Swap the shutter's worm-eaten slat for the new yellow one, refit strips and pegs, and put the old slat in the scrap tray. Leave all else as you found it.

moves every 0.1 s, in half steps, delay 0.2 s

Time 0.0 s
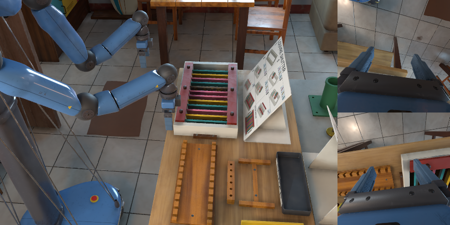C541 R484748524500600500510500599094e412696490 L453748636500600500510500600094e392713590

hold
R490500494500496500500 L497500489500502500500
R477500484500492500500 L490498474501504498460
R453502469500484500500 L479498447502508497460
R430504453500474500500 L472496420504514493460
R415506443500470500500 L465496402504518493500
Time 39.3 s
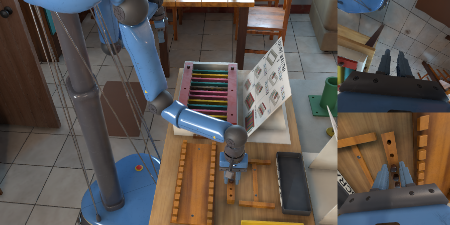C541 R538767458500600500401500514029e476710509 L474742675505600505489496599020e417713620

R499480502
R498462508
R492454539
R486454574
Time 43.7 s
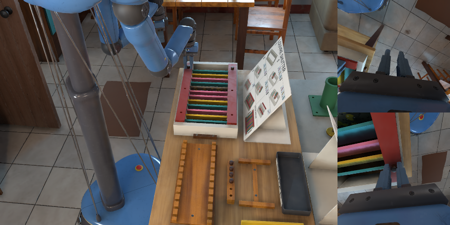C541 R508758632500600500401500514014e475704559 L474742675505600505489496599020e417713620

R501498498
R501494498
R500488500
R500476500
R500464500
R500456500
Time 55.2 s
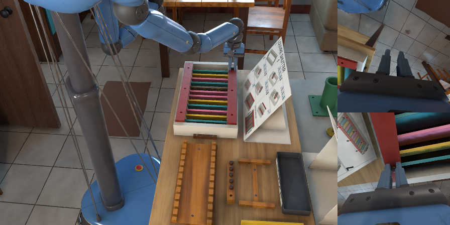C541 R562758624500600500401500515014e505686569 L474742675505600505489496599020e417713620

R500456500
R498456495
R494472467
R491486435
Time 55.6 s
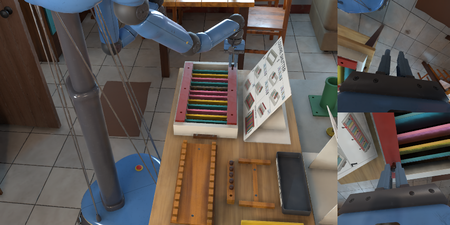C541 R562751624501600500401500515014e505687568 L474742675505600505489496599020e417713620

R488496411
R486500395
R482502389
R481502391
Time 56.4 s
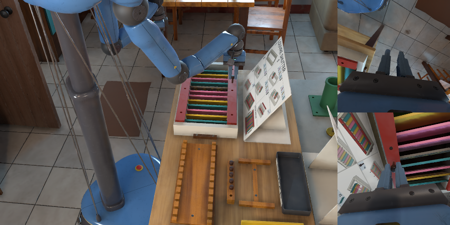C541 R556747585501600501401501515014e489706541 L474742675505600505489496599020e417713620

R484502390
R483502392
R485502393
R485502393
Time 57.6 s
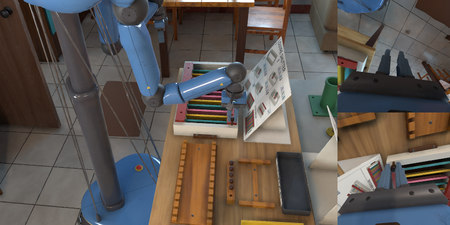C541 R546748515500600501401500515014e469713521 L474742675505600505489496599020e417713620

R488502392
R486502391
R485502393
R485504393
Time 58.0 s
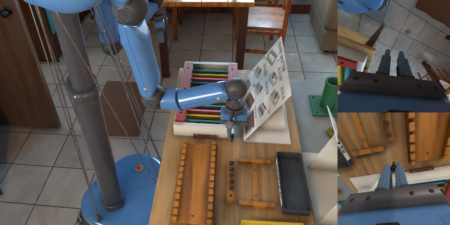C541 R542748491500600501401500515014e471712517 L474742675505600505489496599020e417713620

R486508391
R488512392
R488518392
R487522396
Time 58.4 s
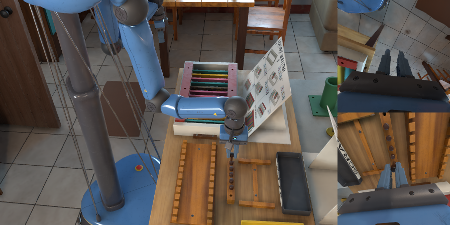C541 R539749467500600501401500515014e476711510 L474742675505600505489496599020e417713620

R488526415
R491528438
R496530463
R497528485
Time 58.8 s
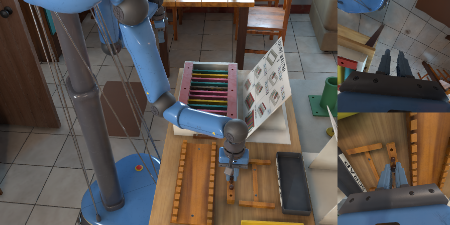C541 R536754447500600501401500515014e480708502 L474742675505600505489496599020e417713620

R500518496
hold
hold
hold
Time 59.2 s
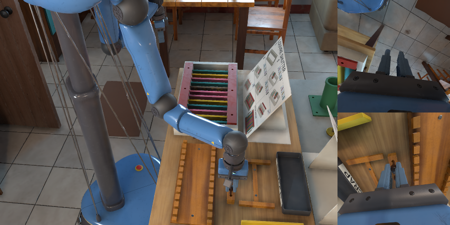C541 R536759444500600500401500515014e480708501 L474742675505600505489496599020e417713620

hold
R502504501
R502508501
R502512501
R502516501
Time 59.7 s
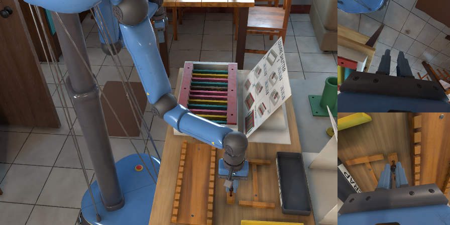C541 R536760444500600500401500515014e480708501 L474742675505600505489496599020e417713620

R500520500
R500522500
R500524500
R500520500
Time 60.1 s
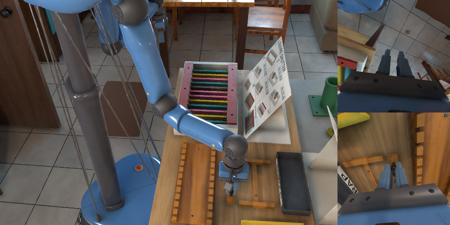C541 R536765444500600500401500515014e480708501 L474742675505600505489496599020e417713620

hold
hold
hold
R500500500500500500514
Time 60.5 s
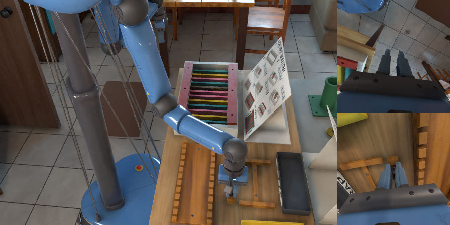C541 R536767444500600500401500515014e480708501 L474742675505600505489496599020e417713620

hold
hold
hold
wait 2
R498496499
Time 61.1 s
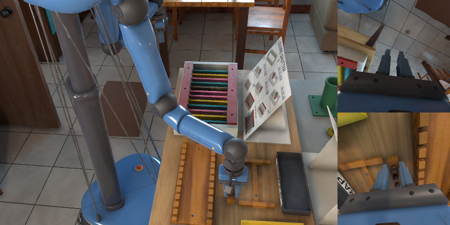C541 R536767444500600500401500515028e480708501 L474742675505600505489496599020e417713620

R499482502
R501468507
R505458535
R507458568
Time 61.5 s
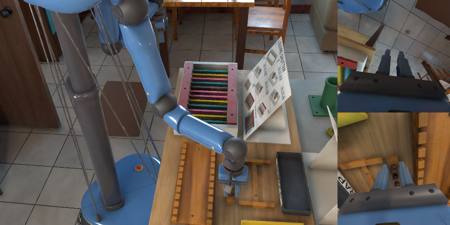C541 R536765444500600500401500515028e480708502 L474742675505600505489496599020e417713620

R511466591
R513476599
R515484603
R514488605502500501527
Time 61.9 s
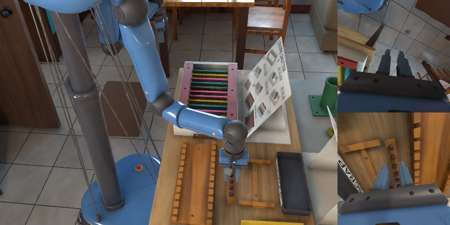C541 R538757460500600499401501515028e475711510 L474742675505600505489496599020e417713620

R513492604
R513496604
R514498605
R514498605
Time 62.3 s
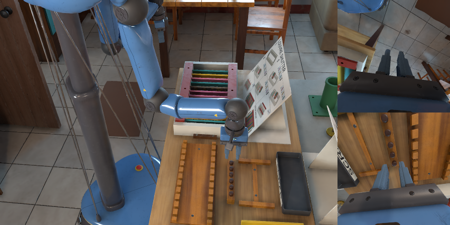C541 R542754483500600499401500515037e471712518 L474742675505600505489496599020e417713620

R513500604
R514502605
R514502605
R514502605
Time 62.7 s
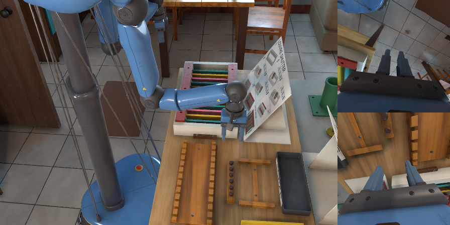C541 R545754505500600499401500515055e468713521 L474742675505600505489496599020e417713620

R514502605
R514502605
R514500605
R513500606
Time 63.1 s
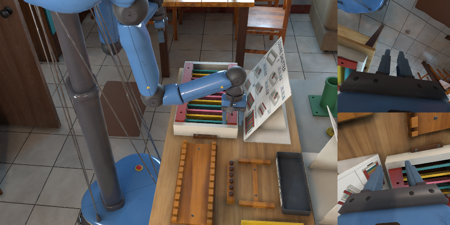C541 R548754528500600500401500515055e471712524 L474742675505600505489496599020e417713620

R516500606
R514502605
R514500605
R516500606
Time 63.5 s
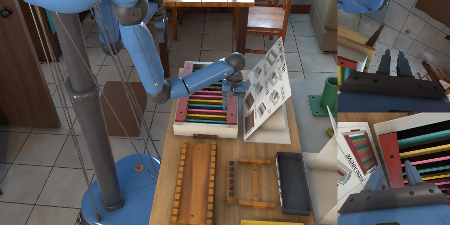C541 R551754551500600500401500515055e477711529 L474742675505600505489496599020e417713620

R515502603
R511504594
R508508571
R507510545
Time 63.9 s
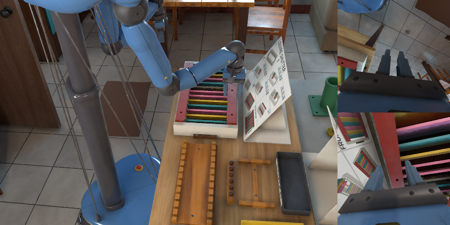C541 R555755574500600500401500515055e486708538 L474742675505600505489496599020e417713620

R504508521
hold
hold
hold
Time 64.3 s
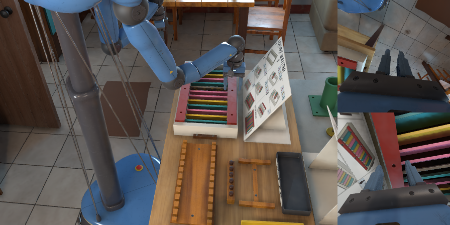C541 R556756582500600500401500515055e488707541 L474742675505600505489496599020e417713620

R500510500
R500518500
R498518499
R498514499
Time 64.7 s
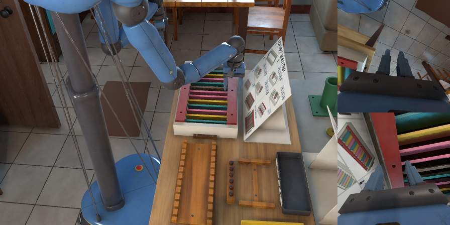C541 R556758582500600500401500515055e488707540 L474742675505600505489496599020e417713620

R500508500
hold
hold
R500500500500500500460
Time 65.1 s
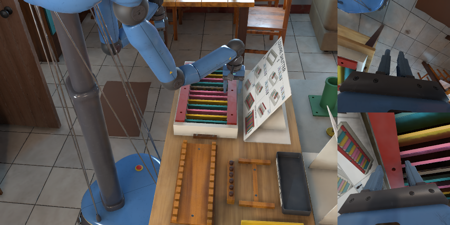C541 R556761582500600500401500515055e488707540 L474742675505600505489496599020e417713620

R500500500500500500460
R500500500500500500460
hold
R498498499500500500460
R498498499500500500460
hold
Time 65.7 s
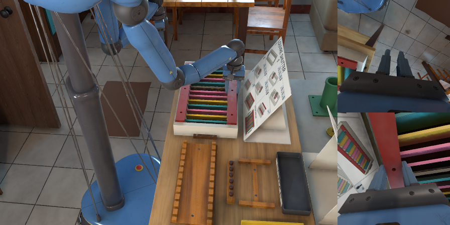C541 R556761582500600500401500515040e488707540 L474742675505600505489496599020e417713620

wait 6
R500498500
hold
hold
R500496500
R500492500
R500484500
R497478496
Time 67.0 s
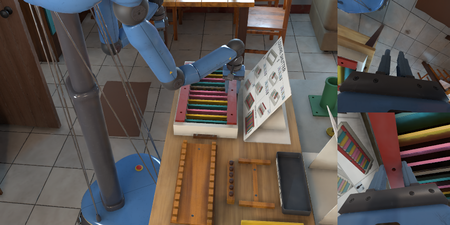C541 R556760582500600500401500515040e488707540 L474742675505600505489496599020e417713620

R492470482
R485466462
R476476433
R467492408
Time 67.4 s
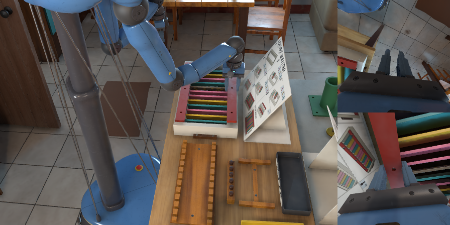C541 R554754578500600501401500515040e485708538 L474742675505600505489496599020e417713620

R463500399
R463500399
R463498399
R462498400
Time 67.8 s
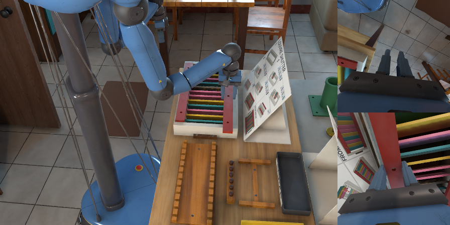C541 R546753557500600501401500514040e474712528 L474742675505600505489496599020e417713620

R464500401
R465500400
R463500399
R463500399
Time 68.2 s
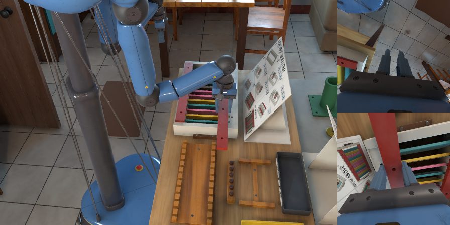C541 R538752535500600501401500514040e461713523 L474742675505600505489496599020e417713620

R463500399
R465500400
R465500400
R462500400
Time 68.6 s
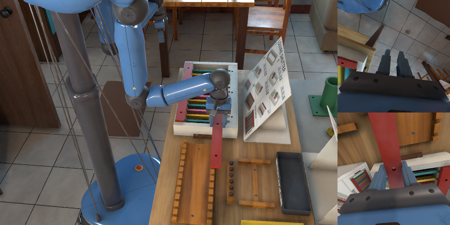C541 R530752513500600501401500514040e453713524 L474742675505600505489496599020e417713620

R460498399
R458498400
R454500403
R451500404
